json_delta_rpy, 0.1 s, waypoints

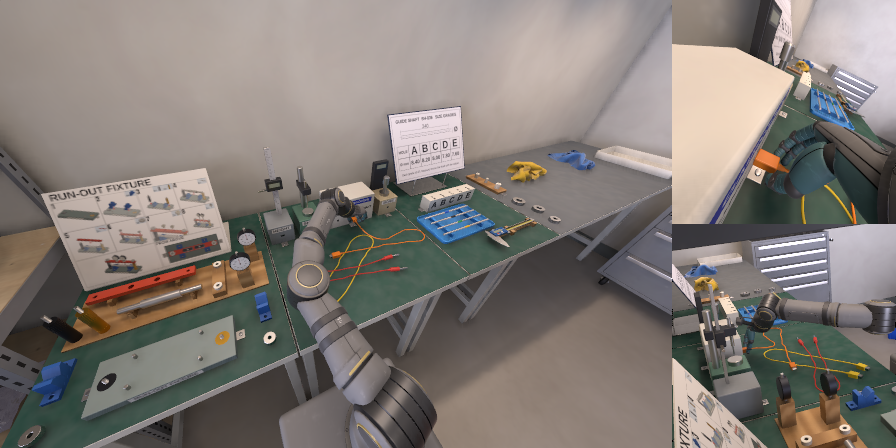R 630 -244 42, 35 -9 -93, -16 -99 3, 21, tips 13 23 104, 20 57 105, 5 56 105. Base. Camera 18 122 594, 71 -33 -63, -42 -91 0

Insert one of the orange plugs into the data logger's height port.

{"arm": {"position": {"x": -10.1, "y": 2.0, "z": 23.6}, "grip": 0.30, "thumb": {"thumb_x": 0.1, "thumb_y": -2.1, "thumb_z": 0.0}, "index": {"index_x": -0.1, "index_y": 0.3, "index_z": 0.0}, "middle": {"middle_x": 0.0, "middle_y": 1.1, "middle_z": 0.0}}, "base": {"forward": 0.7, "left": -0.5, "turn_left": 0.0}}
